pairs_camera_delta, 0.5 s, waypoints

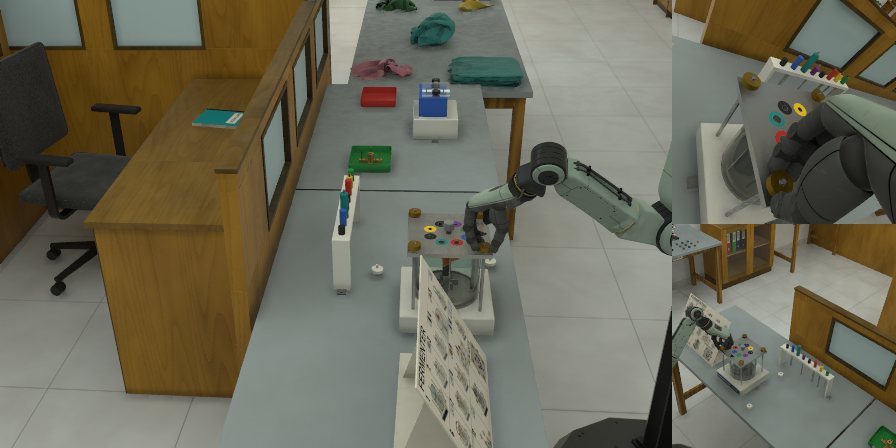R 331 44 1781, 2 87 49, -70 -34 63, 18, tips 12 37 148, 32 72 150, 8 75 149, -13 52 67. Base. Camera 1151, -3 -87 -49

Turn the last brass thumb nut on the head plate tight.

position x=+0 y=-1 z=+2 rotation rx=+0.0 ry=+12.4 rz=+6.5 grip=-15 thumb thumb_x=+18 thumb_y=+34 thumb_z=-13 index index_x=-5 index_y=-17 index_z=-7 middle middle_x=+0 middle_y=-16 middle_z=-7 ring ring_x=+0 ring_y=-1 ring_z=+1 | base forward=+0 left=+0 turn_left=+0.0
